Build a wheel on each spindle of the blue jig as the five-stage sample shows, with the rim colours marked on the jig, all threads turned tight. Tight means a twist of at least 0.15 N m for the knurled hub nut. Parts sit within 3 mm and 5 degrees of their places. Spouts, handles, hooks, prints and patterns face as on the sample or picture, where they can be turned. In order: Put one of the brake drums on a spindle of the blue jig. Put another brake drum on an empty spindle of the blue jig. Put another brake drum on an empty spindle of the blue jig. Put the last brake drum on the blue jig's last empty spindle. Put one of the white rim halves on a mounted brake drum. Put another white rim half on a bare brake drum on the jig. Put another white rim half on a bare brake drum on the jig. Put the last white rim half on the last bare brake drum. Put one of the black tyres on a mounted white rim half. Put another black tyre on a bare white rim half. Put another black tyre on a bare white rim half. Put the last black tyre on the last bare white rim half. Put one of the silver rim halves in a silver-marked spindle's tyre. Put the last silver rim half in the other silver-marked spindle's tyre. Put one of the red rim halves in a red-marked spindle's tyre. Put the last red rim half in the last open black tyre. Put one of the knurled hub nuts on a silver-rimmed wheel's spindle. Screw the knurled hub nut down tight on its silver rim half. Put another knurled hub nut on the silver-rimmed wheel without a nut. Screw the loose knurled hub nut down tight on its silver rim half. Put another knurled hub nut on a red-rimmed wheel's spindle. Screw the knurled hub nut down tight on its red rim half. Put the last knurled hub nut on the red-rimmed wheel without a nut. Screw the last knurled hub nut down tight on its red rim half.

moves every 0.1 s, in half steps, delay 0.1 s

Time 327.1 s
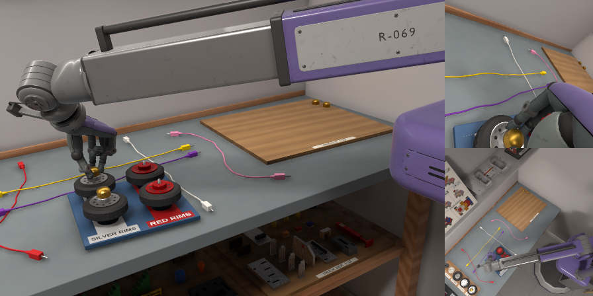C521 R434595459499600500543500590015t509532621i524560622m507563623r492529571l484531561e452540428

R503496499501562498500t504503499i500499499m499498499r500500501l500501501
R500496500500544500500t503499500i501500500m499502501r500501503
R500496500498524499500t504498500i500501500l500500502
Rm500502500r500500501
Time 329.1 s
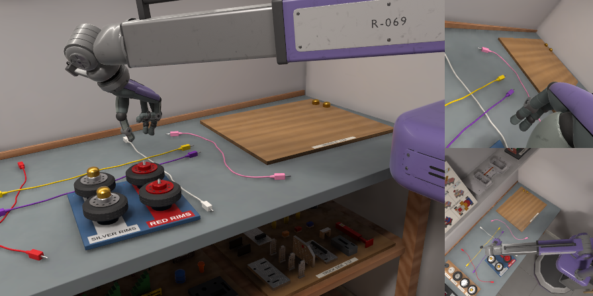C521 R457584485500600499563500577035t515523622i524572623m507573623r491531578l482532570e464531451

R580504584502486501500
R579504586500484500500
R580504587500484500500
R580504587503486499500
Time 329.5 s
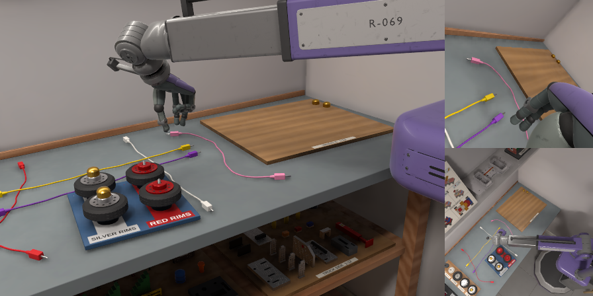C521 R474586503500600499554501584035t515523622i524572623m507573623r491531578l482532570e482532465

R578504583503486499500
R578504583502484501500
R579504586502484501500
R579506586502486501500
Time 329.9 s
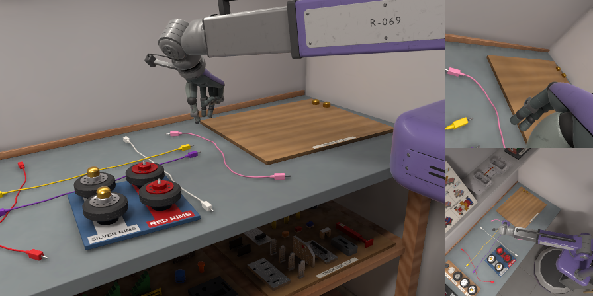C521 R490587521500600499544501590035t515523622i524572623m507573623r491531578l482532570e499533478

R579506586500486500500
R580504584501484498500
R580504584503484499500
R581504585502486501500
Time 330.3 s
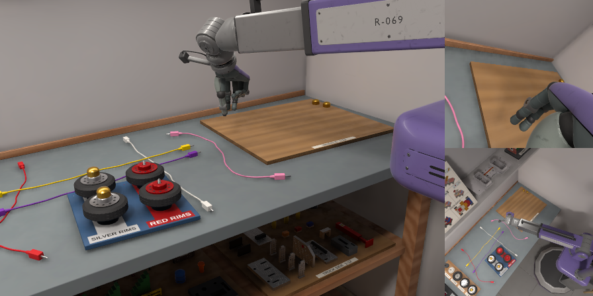C521 R506588539500600499534501594035t515523622i524572623m507573623r491531578l482532570e515534492

R580504584502486501500
R577504585502484501500
R579504586502484501500
R579504586502486501500
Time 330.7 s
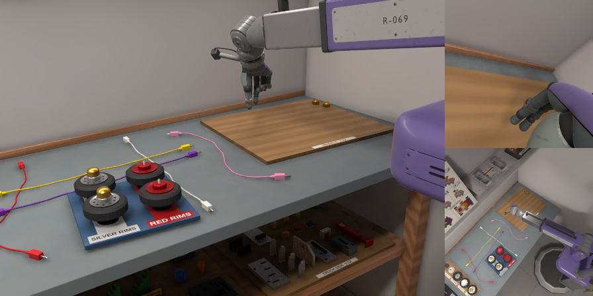C521 R522590556500600499523501597035t515523622i524572623m507573623r491531578l482532570e532535507

R579504586501486498500
R579504586501486498500
R580504584502486501500
R580504584502484501500
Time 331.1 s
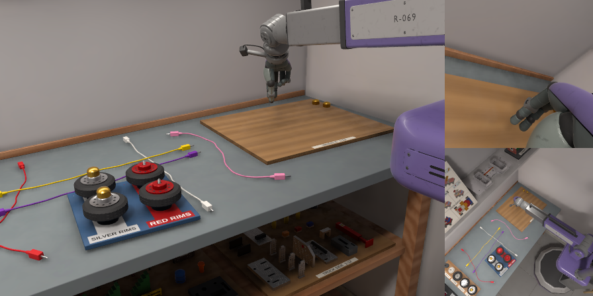C521 R538591574500600499513501599035t515523622i524572623m507573623r491531578l482532570e548536523

R578504583502484501500
R580504584502484501500
R580504584501486498500
R580504584501486498500
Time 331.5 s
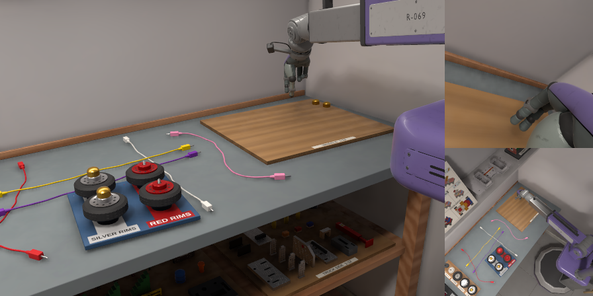C521 R555592592500600499501501600035t515523622i524572623m507573623r491531578l482532570e564538539

R579506586502484501500
R576510582502486501500
R571518576502486501500
R560524563500488500500
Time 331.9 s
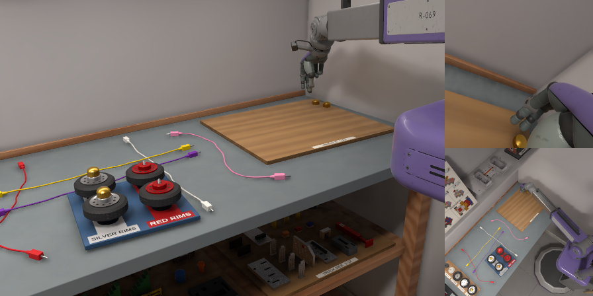C521 R571594610500600500491500600035t515523622i524572623m507573623r491531578l482532570e580540557

R542528542501492498500
R522526521
R507514504
R503502499502500501500
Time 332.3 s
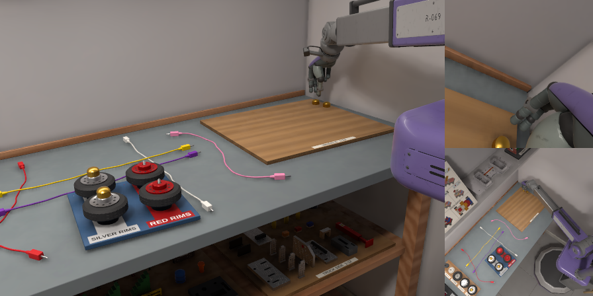C521 R578600618500600499486501599035t515523622i524572623m507573623r491531578l482532570e589545567

hold
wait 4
R499498497
hold
hold
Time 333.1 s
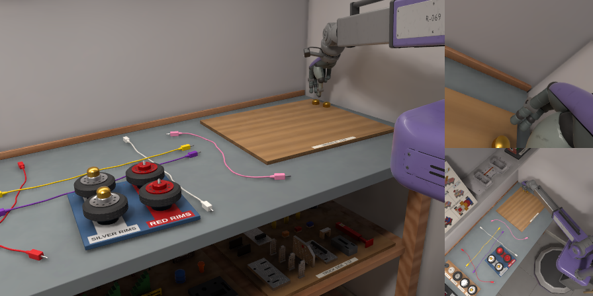C521 R578600618500600500486500599035t515523622i524572623m507573623r491531578l482532570e589546566

R501506498
R501516498
R501526498
R501528498t500501500i500494499m500498500
